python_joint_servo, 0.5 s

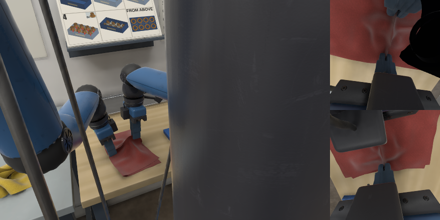R joints -23 12 79 4 -90 -74, 470 -32 52, -1 7 -100, 99 13 0, 2. L joints -17 6 80 8 -82 -66, 457 65 19, 2 -16 -99, -99 -13 0, 3. Torso joints 842. Base. Camera -196 108 500, 82 -32 -47, -39 -92 -5
right.servo_j([-0.406, 0.202, 1.382, 0.068, -1.565, -1.291])
right.gripper.move(0.002)
left.servo_j([-0.302, 0.105, 1.394, 0.147, -1.429, -1.155])
left.gripper.move(0.003)
torso.move(0.842)
base.move(0.000, 0.000, 0.000)

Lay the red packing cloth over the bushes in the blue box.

right.servo_j([-0.414, 0.213, 1.305, 0.069, -1.498, -1.288])
right.gripper.move(0.000)
left.servo_j([-0.296, 0.101, 1.398, 0.146, -1.431, -1.162])
left.gripper.move(0.000)
